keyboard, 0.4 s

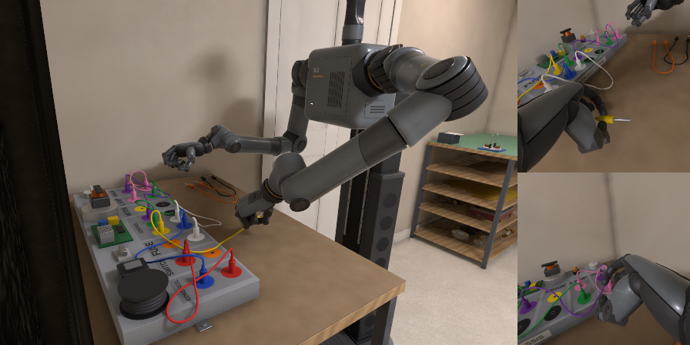R -278 297 1028, -23 65 -72, -97 -18 15, 9, tips 17 29 108, 26 64 109, 6 44 75, -13 40 67. L 1 374 785, 13 91 41, 99 -11 -7, 0, tips 15 -34 107, 25 -56 109, 6 -45 63, -14 -43 56. Base. Camera 408, 1 28 96, 100 -4 0

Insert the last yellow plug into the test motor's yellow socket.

L> a8 r18 s3 i1 e5 j5 x1
